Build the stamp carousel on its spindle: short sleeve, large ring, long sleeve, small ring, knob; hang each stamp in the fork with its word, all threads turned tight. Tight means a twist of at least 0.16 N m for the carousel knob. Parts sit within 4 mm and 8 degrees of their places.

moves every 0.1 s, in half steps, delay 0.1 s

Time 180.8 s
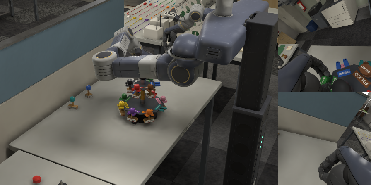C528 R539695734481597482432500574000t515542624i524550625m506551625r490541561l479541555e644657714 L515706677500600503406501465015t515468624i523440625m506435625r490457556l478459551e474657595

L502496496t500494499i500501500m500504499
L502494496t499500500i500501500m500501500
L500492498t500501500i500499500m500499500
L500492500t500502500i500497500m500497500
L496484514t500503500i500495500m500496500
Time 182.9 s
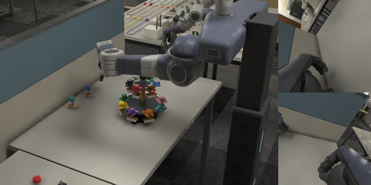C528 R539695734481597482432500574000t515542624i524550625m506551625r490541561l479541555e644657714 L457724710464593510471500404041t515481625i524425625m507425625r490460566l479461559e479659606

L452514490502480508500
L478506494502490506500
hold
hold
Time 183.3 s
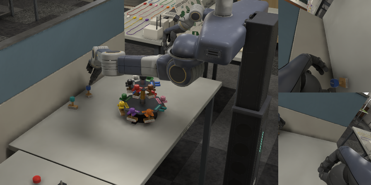C528 R539695734481597482432500574000t515542624i524550625m506551625r490541561l479541555e644657714 L446727708457590506487500401041t515481625i524425625m507425625r490460566l479461559e480659606

hold
L490518498t500495500i500504500m500504500
L480536500t500494500m500505500
L480542500i500505500m500505500
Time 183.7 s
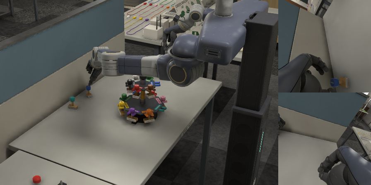C528 R539695734481597483432500574000t515542624i524550625m506551625r490541561l479541555e644657714 L445729708456590506487500401039t515480625i524426625m507426625r490460566l479461559e481661607

L484536500t500495500i500504500m500505500
L492522498t500495500i500504500m500505500
L500504496500500500500t500495500i500505500m500505500
Lt500495500i500505500m500505500
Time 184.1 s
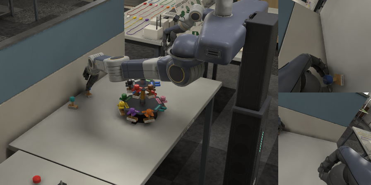C528 R539695734481597482432500574000t515542624i524550625m506551625r490541561l479541555e644657714 L441737709456590506487500401025t515473625i524432625m507433625r490460566l479461559e485667611

Lt500495500i500505500m500505500
Lt500500499i500499500m500502500
Lt500494498i500502499m500501499
Lt501489497i499504499m499503498r500500497l500499498
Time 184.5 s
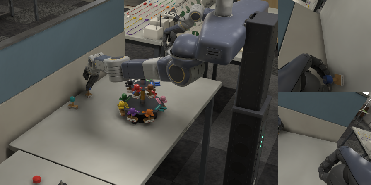C528 R539695734481597482432500574000t515542624i524550625m506551625r490541561l479541555e644657714 L441737708457590506487500401020t515471625i524436626m507437626r490460566l479461559e485667611

Lt501487497i499506499m499505498l501500497
Lt500489497r500500497l501499497
L502494496r500500497l501499498
L502478496i499507498m500506498r500500497l501499498
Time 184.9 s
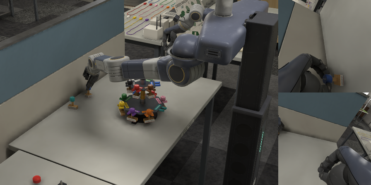C528 R539695734481597482432500574000t515542624i524550625m506551625r490541561l479541555e644657714 L441737709457590506487500401018t515469624i524435626m506437625r490460563l479461556e485667611

L500460496r500500497l500500498
L500452496e486468496
L502456496t501489497i499506498m500505498r500499497l500500498
L502474498
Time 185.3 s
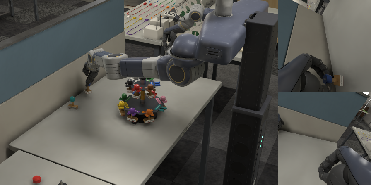C528 R539695734481597482432500574000t515542624i524550625m506551625r490541561l479541555e644657714 L441730708456590506487500401017t515469624i524436626m506437625r490460560l479460554e482663609

L502490498
Lr499499498l500499499
hold
L504498498500502500500
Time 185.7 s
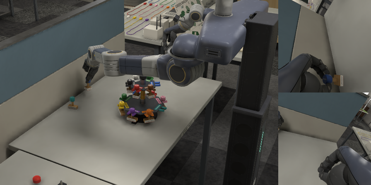C528 R539695734481597482432500574000t515542624i524550625m506551625r490541561l479541555e644657714 L441727709457590506487500401017t515469624i524436625m506437625r490459557l479460552e482660609

L522496504500504500500r500498499l500499499
L546492516500506500500
L574486530500512500500
L598484539500516500500
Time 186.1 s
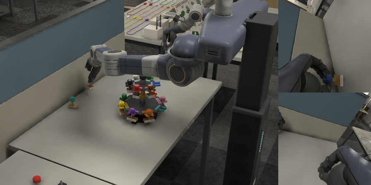C528 R539695734481597482432500574000t515542624i524550625m506551625r490541561l479541555e644657714 L445726711457590507485500401017t515469624i524436625m506437625r490457556l478458551e482660609

L608482543500516500500e518480528
L610480543502516498500e520480530
L614480537502518498500e520482528
L616482525500518498500
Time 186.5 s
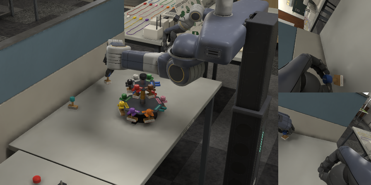C528 R539695734481597482433500574000t515542624i524550625m506551625r490541561l479541555e644657714 L468722721458590512473500404017t515469624i524436625m506437625r490457556l478458551e485656615

L618480511500518498500
L620480499500518498500e508476510
L618478485502518500500e504466508
L616478471500518500500e500466502
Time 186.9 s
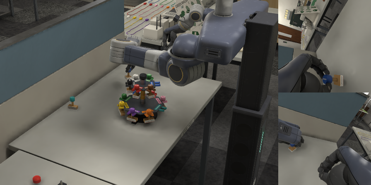C528 R539695734481597482432500574000t515542624i524550625m506551625r490541561l479541555e644657714 L494718725462591518459501409017t515469624i524436625m506437625r490457556l478458551e487651618

L612478459500518498500e496474496
L606478447500518498500e492474490
L598476433500518498500t500488497i499507498e488472484
L590476421500518498500e488474484
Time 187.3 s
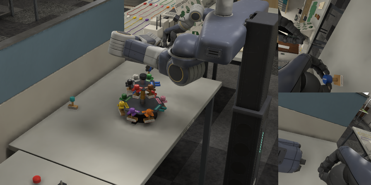C528 R539695734481597482432500574000t515542624i524550625m506551625r490541561l479541555e644657714 L519714717465590524447501415017t515469624i524436625m506437625r490457556l478458551e487644617

L577476408500516498500e480476472
L565472398500516498500e476476464
L547474390498518498500e470480452
L531470386498518500500e466474440
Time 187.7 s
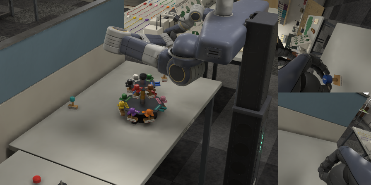C528 R539695734481597482432500574000t515542624i524550625m506551625r490541561l479541555e644657714 L536709698469591528437502423017t515469624i524436625m506437625r490457556l478458551e482638611

L511472390498518500500e468468430
L495476398498516498500e472464422
L485484418500512498500e476470424
L476494438500508500500
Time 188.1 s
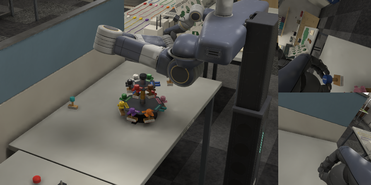C528 R539695734481597482432500574000t515542624i524550625m506551625r490541561l479541555e644657714 L540703674473591532427502432017t515469624i524436625m506437625r490457556l478458551e475632596

L468508462498504500500
L466516482498502500500
L478510494
hold
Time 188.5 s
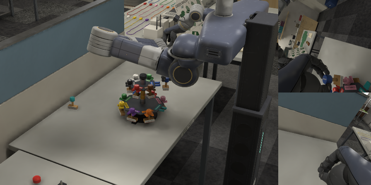C528 R539695734481597482432500574000t515542624i524550625m506551625r490541561l479541555e644657714 L533704665475591533424502435017t515469624i524436625m506437625r490457556l478458551e472629583

L500500498t502488497m500506498
hold
L498500496
L490498498500498500500
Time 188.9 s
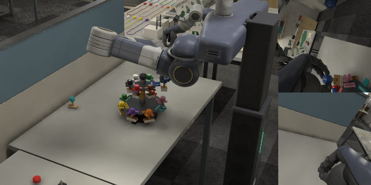C528 R539695734481597482433500574000t515542624i524550625m506551625r490541561l479541555e644657714 L532704665475591532424502435017t515469625i524436625m506438625r490457556l478458551e472629583

L480498500500496498500
L474498498
L474500496
L476502496
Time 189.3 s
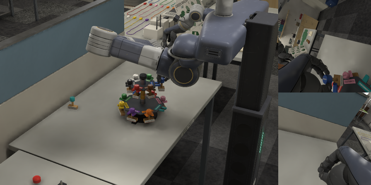C528 R539695734481597482432500574000t515542624i524550625m506551625r490541561l479541555e644657714 L528704666475591532425503434017t515469625i524436625m506438625r490457556l478458551e472627580

L478502496
L484504498
L490506498e500496498
Le500500500
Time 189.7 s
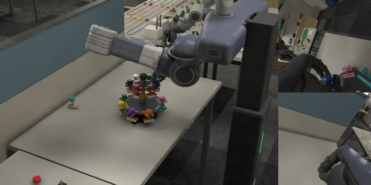C528 R539695734481597482432500574000t515542624i524550625m506551625r490541561l479541555e644657714 L523705665475591532425503433017t515469625i524436625m506438625r490457556l478458551e472625578

hold
L502500496
hold
R498500496t500503499 Lt500491497i499506498m500504498
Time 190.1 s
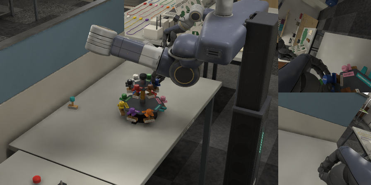C528 R539695734481597482432500574000t515542624i524550625m506551625r490541561l479541555e644657714 L523705665475591532425503434017t515469625i524436625m506438625r490457556l478458551e472626577

R482504488t500497500i500504500m500505500r500500501l500499501 L502496498t500497499i500502499m500501499
R460510478498502502500t500486501i501515501m500516501r500499503l501499503 L502494498t500501500i500499500m500499500
R436518466498504502500t500478501i501522500m501520501r500498504l500498503 L500494498t500502500i500497500m500498500
R416524457498504502500i500516500m500517500l500499503e420512558 L500492496t500503500i500496500m500497500e504486498
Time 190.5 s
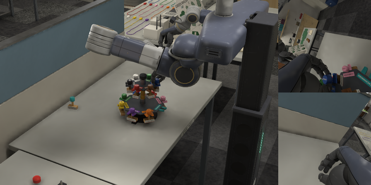C528 R533697731480596482433500575012t515533625i524559626m506561625r491540563l479540557e641658717 L523705665475591532425503434020t515471625i524435625m506437625r490457556l478458551e472625577

R404526451498504504500i499511500r500500502e402518557 L502476492t500504500i500496500m500496500
R402528451498504504500i499505500e390524551 L502462488500498500500t500510500i500491500m500490500r500502504l500502504e504480480
R402528449498504504500e384528541 L490462476496490498500i500494500l500501503e496498460
R400526447498506504500e380530529 L476470462492484494500r500502506l501502505e492514440
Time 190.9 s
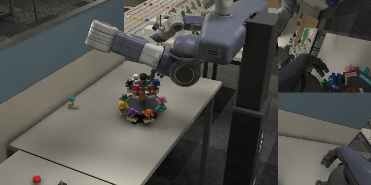C528 R511703721478595480435500576040t515519625i524574626m506574625r491540565l479539559e620662729 L523699664475592531426503432035t515478625i524427625m506429625r490458558l478459553e473621575

R400528447498506504500e380528517 L456480446490476488500t500502500l500500503e494520420
R400528449498504504500e382526505 L440492432486468484500r500500504l500500503e501520402
R402528449498504504500e384524493 L430496420484462480500r500500502l500500502e507538386
R402528449498506504500e388522483 L427496416484460478500r500500502e517558378
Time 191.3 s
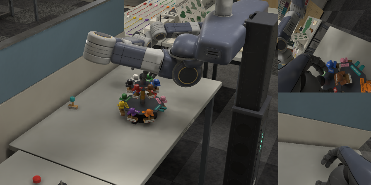C528 R486711709474594479439501579040t515519625i523575626m506574625r491540566l479539559e587669733 L510696648481597515446502416041t515482625i524426625m506426625r490459564l478460558e473627551

R402528449498506504500e390520475 L425496414486458478500r500500502l501500501e531558380
R402528449498504506500e394518467 L423498414488458476500l501500501e543540388
R402526451498504506500e400514459 L423498414490458474500r500501501e555526398
R402526453498506504500e402510451 L423498414492458474500l500501501e559522410
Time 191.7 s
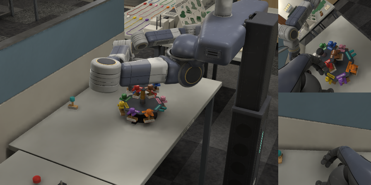C528 R467716700471593479441500581040t515519625i523575626m506574625r491540566l479539559e569672728 L495695631494600504471502404041t515482625i524426625m506426625r490459565l479460559e479635531

R402528453498506504500e406506445 L423498412494460474500e560522422
R404528453498504506500e410504439 L423498412494460474500
R408526455498504506500e418502435 L427498416496460476500
R416522459498504504500e426500432 L434498424500464478500
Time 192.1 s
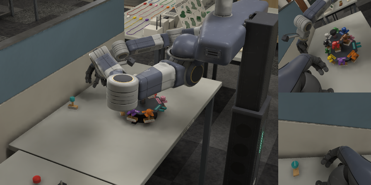C528 R445723689468592478444500583040t515519625i523575626m506574625r491540566l479539559e549674717 L478695612514599501503501400041t515482625i524426625m506426625r490460566l478461560e493640513

R436516470498504504500e446498444 L450498442500472482500
R458510482 L468498462500482488500
R480502494 L486498482
L498498496500498500500
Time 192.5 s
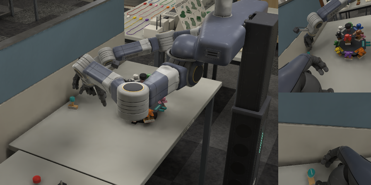C528 R432727683466592478446500584040t515519625i523575626m506574625r491540566l479539559e536673705 L469695600526596506521500402041t515482625i524426625m506426625r490460566l478461560e500643507

hold
hold
hold
hold
R502498502 L504500504
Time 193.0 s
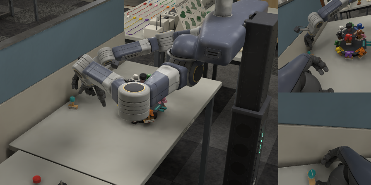C528 R432727683466591478446500584040t515519625i523575626m506574625r491540566l479539559e536673704 L468695600525597506521501402041t515482625i524426625m506426625r490460566l478461560e501644506

R504498504 L504498506
R504498504 L504498504
hold
hold
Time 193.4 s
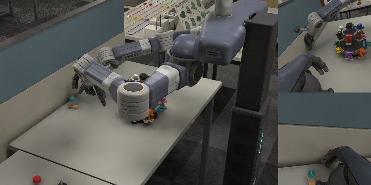C528 R432727684466591478446500584040t515519625i523575626m506574625r491540566l479539559e536673704 L469695601525597506521500402041t515482625i524426625m506426625r490460566l478461560e501644506

R490520492t500507500i500495500m500496501 L492494482
R476540484t500508500 L482488460
R474544480t500507500i500494500m500495500 L472482440e522496486
R478536484t500506500i500494500m500494500 L466480430
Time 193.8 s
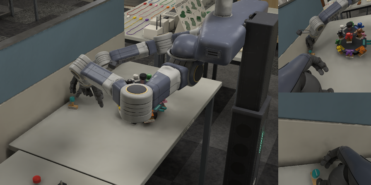C528 R428733681466591478446500584030t515525625i523570626m506571626r491540566l479539559e534675700 L466693595525597506521501402041t515482625i524426625m506425625r490460566l478461560e503645505

R488520492t500505500i500494500m500494500 L472480440498500500500
Rt500505500i500494500m500494500 L482486460
Rt500506500i500494500m500494500 L492492482
Rt500501499m500499499 L500496496
